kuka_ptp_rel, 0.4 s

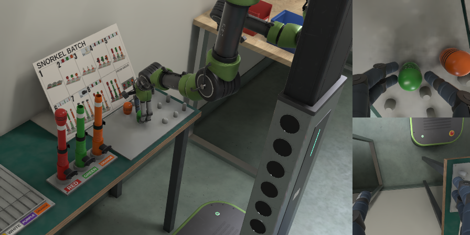R joints -7 -19 112 -40 -97 -87, 334 -260 947, 0 0 -100, 0 100 0, 126, tips 0 -75 146, 12 74 147, -12 74 147. L joints -16 -4 72 16 -30 156, 447 100 795, 0 0 -100, 88 -47 0, 41, tips 0 30 145, 12 -28 147, -12 -28 146. Torso joints 815. Base. Camera -468 1309 1984, 42 -67 -62, -80 -60 10

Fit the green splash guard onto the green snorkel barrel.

L: PTP_REL {A1 0.38, A2 -0.79, A3 2.57, A4 -0.40, A5 -1.79, A6 0.31}
L: GRIP(29.3)
L: SET_thumb({thumb_x 0.0, thumb_y -2.5, thumb_z -0.2})
L: SET_index({index_x 0.0, index_y 4.8, index_z 0.0})
L: SET_middle({middle_x 0.0, middle_y 1.0, middle_z 0.1})
